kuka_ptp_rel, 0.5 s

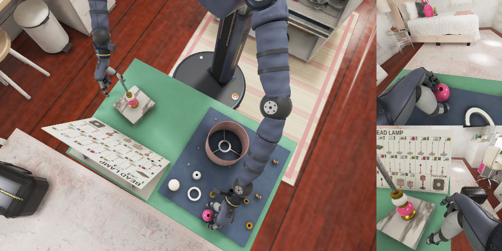R joints 67 33 -110 78 54 -7 72, 571 -49 69, -13 56 -82, 97 23 0, 59, tips 15 -4 125, 15 97 125, 6 43 75, -10 41 66, -22 39 59. L joints 50 57 -98 34 1 9 151, 564 652 33, 40 -30 -87, -60 -80 0, 37, tips 15 -11 125, 15 -83 126, 7 -43 74, -10 -40 66, -22 -39 60. Torso joints 742. Base. Camera 602 554 1081, -18 -24 -95, -80 60 0

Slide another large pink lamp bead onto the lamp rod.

R: GRIP(59.2)
L: PTP_REL {A1 0.00, A2 0.03, A3 0.02, A4 0.05, A5 -0.01, A6 -0.02, A7 -0.01}
L: GRIP(26.0)
L: SET_thumb({thumb_x -0.1, thumb_y -8.1, thumb_z 0.0})
L: SET_index({index_x -0.3, index_y 9.5, index_z 0.0})
